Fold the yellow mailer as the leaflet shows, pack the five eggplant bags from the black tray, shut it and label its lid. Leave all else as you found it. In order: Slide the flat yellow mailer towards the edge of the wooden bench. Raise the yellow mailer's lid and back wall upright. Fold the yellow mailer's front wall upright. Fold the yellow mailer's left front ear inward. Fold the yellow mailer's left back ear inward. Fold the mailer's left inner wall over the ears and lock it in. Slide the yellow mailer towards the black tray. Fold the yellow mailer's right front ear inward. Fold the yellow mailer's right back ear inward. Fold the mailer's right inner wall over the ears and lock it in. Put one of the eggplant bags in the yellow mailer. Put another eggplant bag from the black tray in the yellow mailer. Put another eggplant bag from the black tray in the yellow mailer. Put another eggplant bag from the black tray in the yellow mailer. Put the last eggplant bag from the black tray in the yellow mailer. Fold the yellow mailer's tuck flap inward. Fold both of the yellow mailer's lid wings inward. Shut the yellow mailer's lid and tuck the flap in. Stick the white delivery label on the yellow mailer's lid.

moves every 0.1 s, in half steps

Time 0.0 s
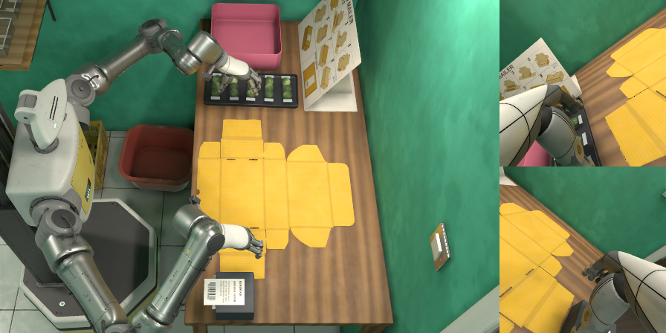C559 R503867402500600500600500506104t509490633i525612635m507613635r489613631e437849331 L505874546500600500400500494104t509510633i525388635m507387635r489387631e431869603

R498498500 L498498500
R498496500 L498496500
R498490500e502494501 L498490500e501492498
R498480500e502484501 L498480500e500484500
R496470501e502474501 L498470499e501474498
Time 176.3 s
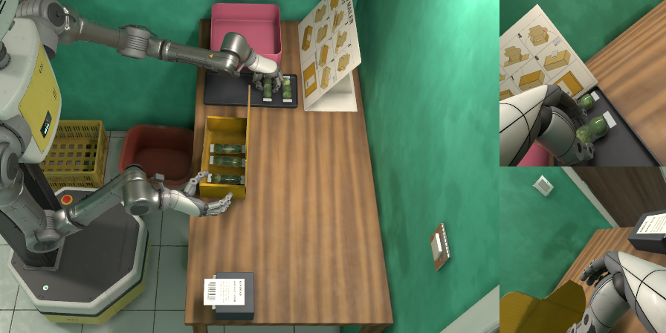C559 R489858447564522574569526432079t511503634i525598636m507598636r488599631e362884421 L533900571510599500401510503028t515474634i525430635m507430635r488429631e415857583

L495440497500502500500t500489498
L484418494500508500500t500489498
L462422487500516500500t500490498
L435440481500526500500t500490498
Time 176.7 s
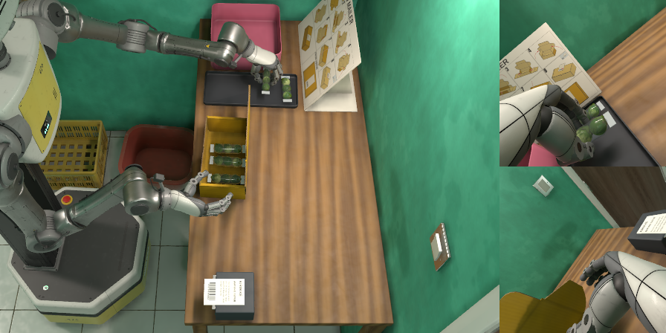C559 R489858447564522574569526432079t511503634i525598636m507598636r488599631e362884421 L529887570511599500401511508026t515473634i525431635m507430635r488429631e414854588

L416456476498534500500t500490498
L406464470498540500500t500489498i499508499m500504499
L405470466498542500500t500489498
L412474461498544500500t500489498i499508498
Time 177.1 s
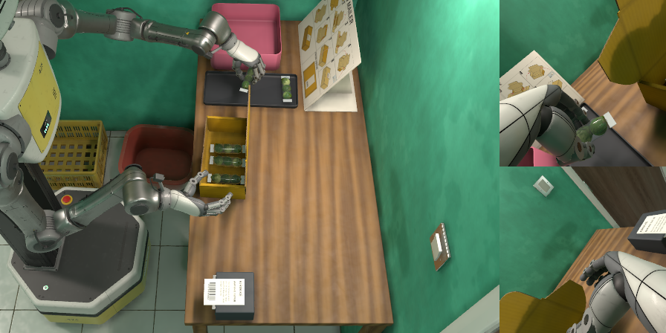C559 R489858447564522574569526432079t511503634i525598636m507598636r488599631e362884421 L512879564511599497406511534026t515473634i525432636m507431635r488429631e402852600

L420476452499544502500t500489498
L431480441499542502500t500489498
L445486431499542502500t500488497i499506498
L457492422498542500500t500488497
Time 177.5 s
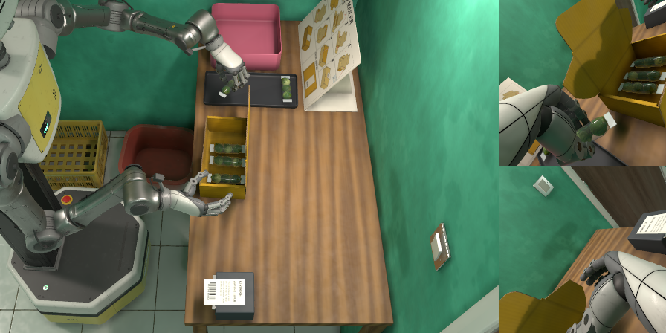C559 R489858447564522574569526432079t511503634i525598636m507598636r488599631e362884421 L498875553509599494420511560025t515473634i525432636m507431635r488429631e397849606

L470494413498544500500t500488497
L480498404498544500500t500489497
L488500398498542500500t499489498e557502463
L493502392498542500500t499489498e562506453
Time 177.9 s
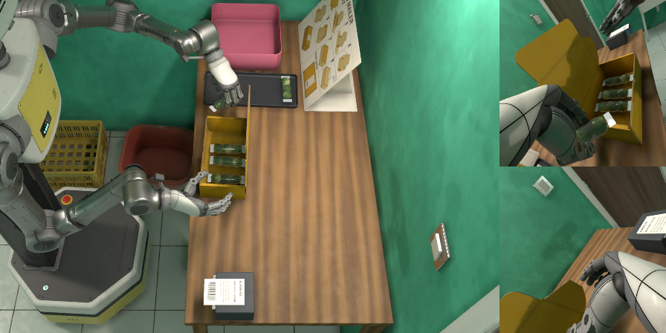C559 R489858447564522574569526432079t511503634i525598636m507598636r488599631e362884421 L494875534507599491442511580025t515473634i525432636m507431635r488429631e404848603

L495502390500542500500t499489498e565504448
L495502392500542500500t499489497
L493502392498542500500t499489497
L493502392498542500500t499489497
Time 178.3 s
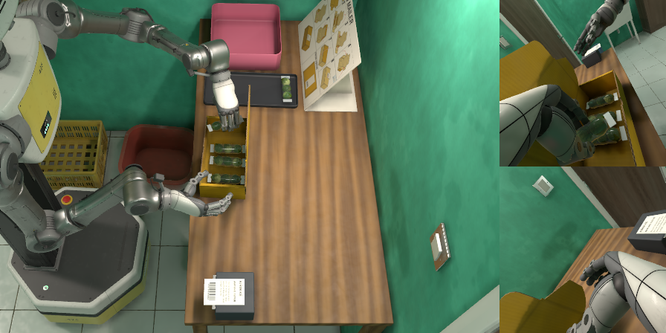C559 R489858447564522574569526432079t511503634i525598636m507598636r488599631e362884421 L494876512504599489468511594025t515473634i525432636m507431635r488429631e418848592

L495502392498540499500t499489497
L496502394500540498500t499489498
L494504394500542500500t499489498
L495502417500532500500t499489498
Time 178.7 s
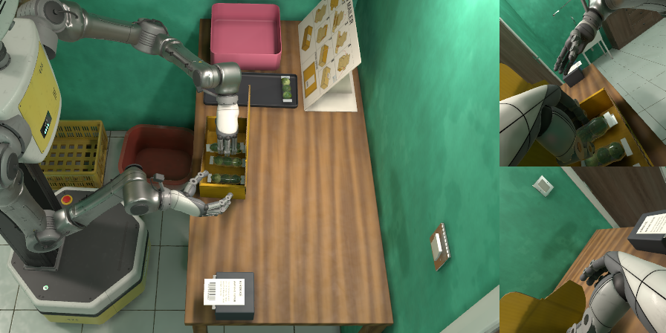C559 R489858447564522574569526432079t511503634i525598636m507598636r488599631e362884421 L494878490500599488497512599025t515473634i525432635m507431635r488429631e432846578

L497498455498516500500t499489497
Lt499489497
Lt498489497
Lt498489498
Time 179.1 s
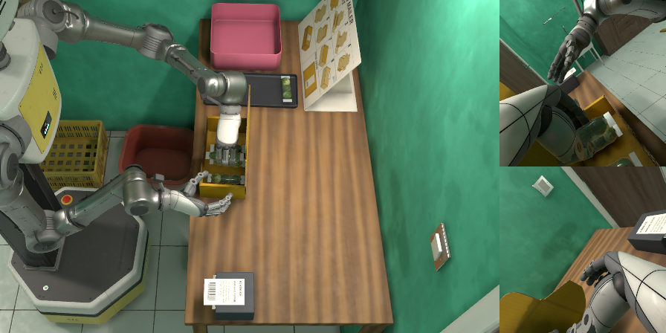C559 R489858447564522574569526432079t511503634i525598636m507598636r488599631e362884421 L493878485499599488504512599025t515473634i525432636m507431635r488429631e435845574

Lt498489498i500507498
Lt498489498
L500500500t498489497
Lt498489497
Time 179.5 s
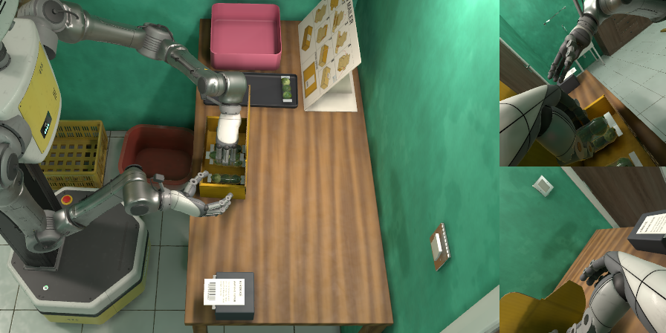C559 R489858446564522574569526432079t511503634i525598636m507598636r488599631e362884421 L494878485499599488504512599025t515473634i526432635m507431635r488429631e435845574

Lt498489497
Lt498489497
Lt498489497
L498504500t498489497
L502536500t498489498
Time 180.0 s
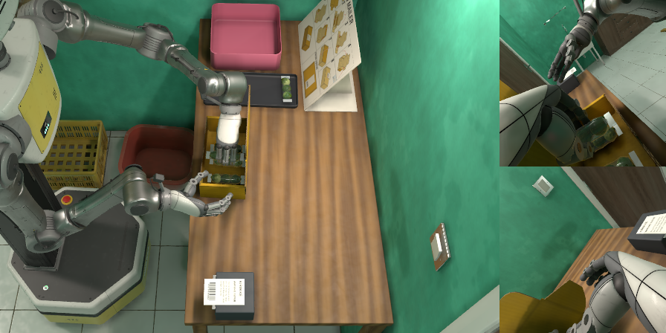C559 R489858446564522574569526432079t511503634i525598636m507598636r488599631e362884421 L494878485499599488504512599025t515473634i526432635m507431635r488429631e435845574

L505570497t498489498
L503578497t498489498
L500564498t498489497
L498534499t498489497
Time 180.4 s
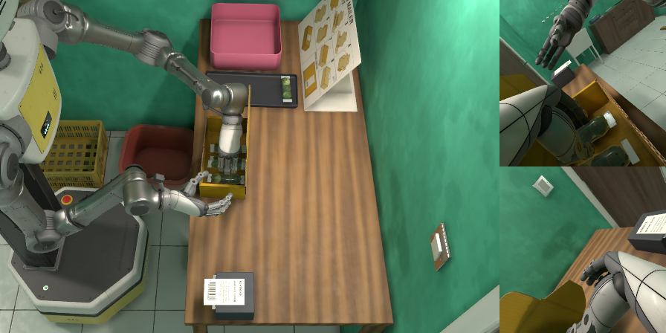C559 R489858446564522574569526432079t511503634i525598636m507598636r488599631e362884421 L495892484499599487504513599025t515473634i526432635m507431635r488429631e432850571

L498512499t498489497
Lt498489498
Lt498489498
Lt498492498i499505499m500502499
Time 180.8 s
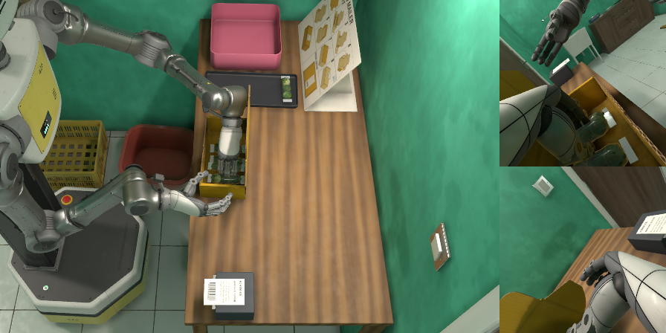C559 R489858446564522574569526432079t511503634i525598636m507598636r488599631e362884421 L495894484499599488504512599025t515473634i526432635m507431635r488429631e432850570

Lt499497500i500502500m500501500
Lt500500499i500499500m500499500
Lt500501500r500499500
Li500499500m500499500r500498500
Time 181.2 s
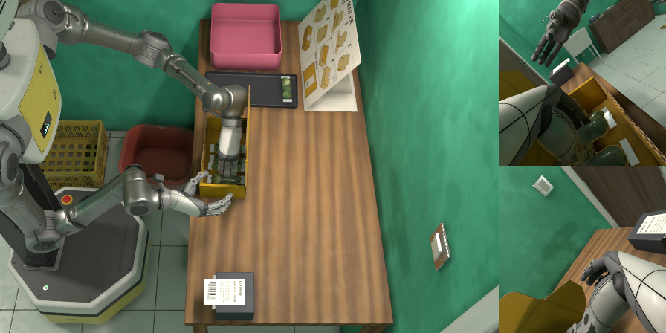C559 R489858446564522574569526432079t511503634i525598636m507598636r488599631e362884421 L495894484499599488504512599028t514475634i526431636m507430635r488429631e432850570

Lt500501500i500499500m500499500r500498500
Lt500502500i500497500m500497500r500496500
Lt499506499i500491499m500490499r500493500
Lt499507500i499488499m500491500r500493500
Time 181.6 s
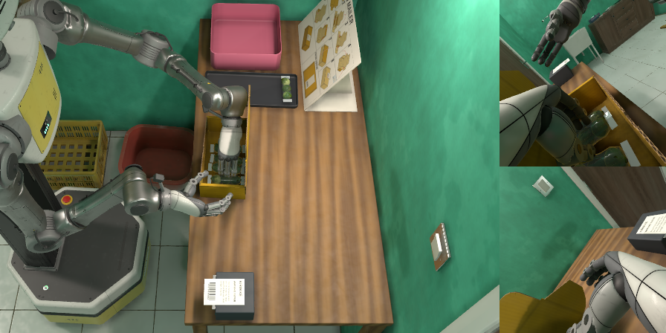C559 R489858446564522574569526432079t511503634i525598636m507598636r488599631e362884421 L495894484499599488504512599032t514477634i526429636m507428635r488426631e432850570

Lt499505500i499492500m500494500
L498492500t500501500i499497500
L496458501
L493426506500498500500t500499500i500501500
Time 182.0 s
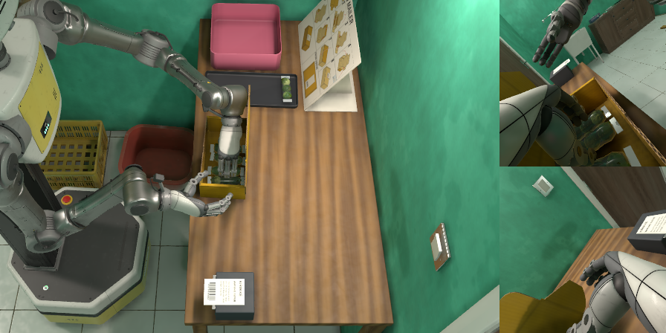C559 R489858446564522574569526432079t511503634i525598636m507598636r488599631e362884421 L495891484499599488504512599045t513481634i525420635m507420635r488420631e432849571

L494424533500488500500t500498500
L497448563500478500500
L500472589500470500500t500497500e457504565
L499484601500464500500
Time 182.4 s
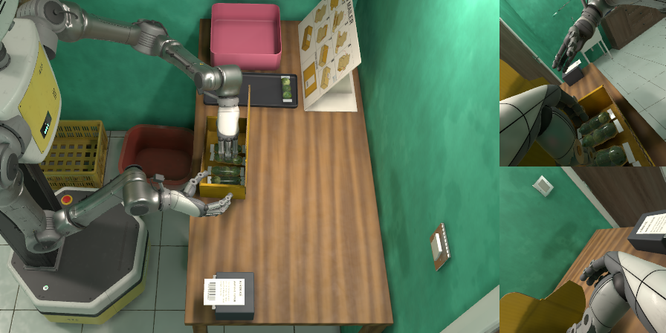C559 R489858446564522574569526432079t511503634i525598636m507598636r488599631e362884421 L494880495501599488491512599043t514480634i525420635m507420635r488420631e428847581

L500488607500460500500
L500488607502460501500
L500490607502462501500
L500490605500462500500
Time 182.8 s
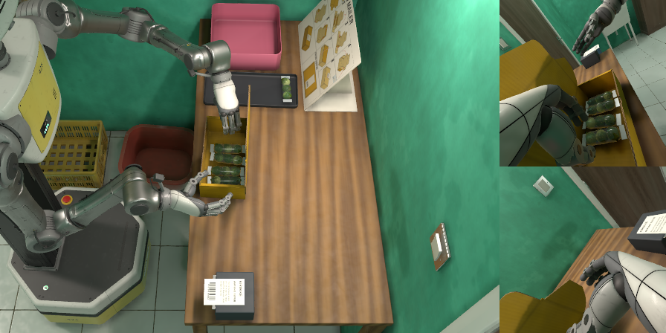C559 R489858447564522574569526432079t511503634i525598636m507598636r488599631e362884421 L494878518504599489463512592042t514478634i525420635m507420635r488420631e415847596

L500490605500462500500
L502488605502460500500e443496543
L507490601502460501500e451498533
L514492596502462501500
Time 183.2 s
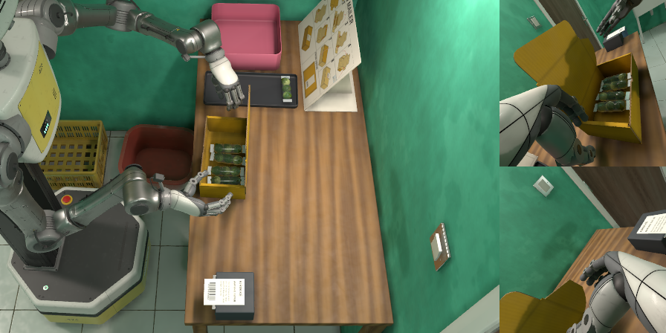C559 R489858447564522574569526432079t511503634i525598636m507598636r488599631e362884421 L495876540507599491439512578042t514478634i525420635m507420635r488420631e402846605

L526496584500462500500
L537498573502462500500
L549504562502460500500
L563506552502460500500
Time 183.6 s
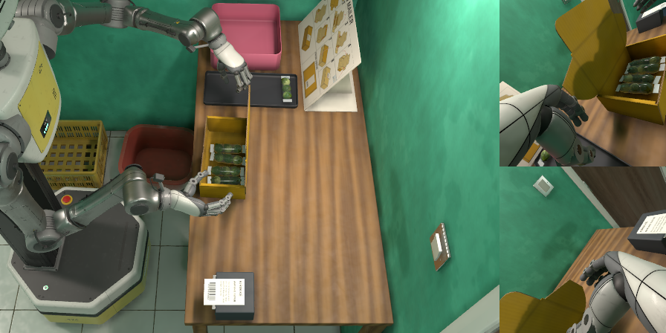C559 R489858447564522574569526432079t511503634i525598636m507598636r488599631e362884421 L502876556509599493420511559042t514478634i525420635m507420635r488420631e399847607

L576510540502462500500
L588512529502462500500
L597514523502460500500
L601516518502460500500
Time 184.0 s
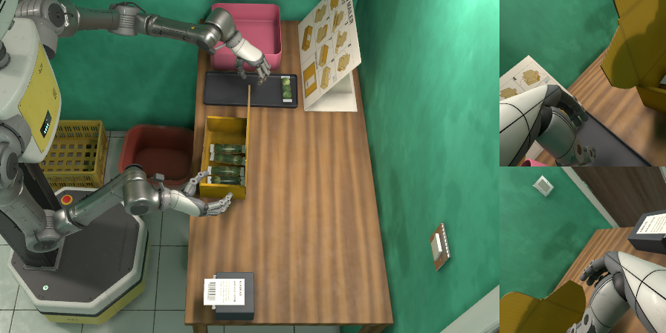C559 R489858447564522574569526432079t511503634i525598636m507598636r488599631e362884421 L519879565509599495407510534042t514478634i525420635m507420635r488420631e409849599

L603518515504460499500
L602518513503462497500
L604516513503462497500
L598516512503464497500
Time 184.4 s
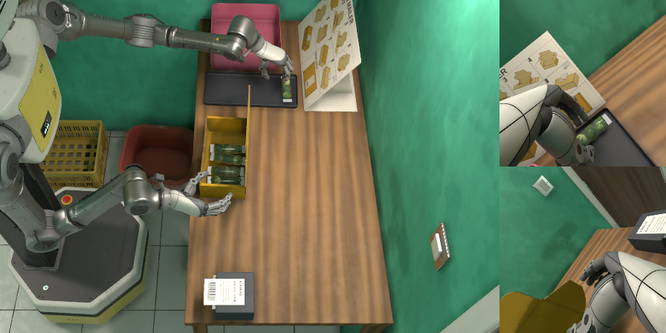C559 R489858447564522574569526432079t511503634i525598636m507598636r488599631e362884421 L538882569510600498401510511042t514478634i525420635m507420635r488420631e424848585

L561508505504476499500
L522500498
L501496496501498498500
hold
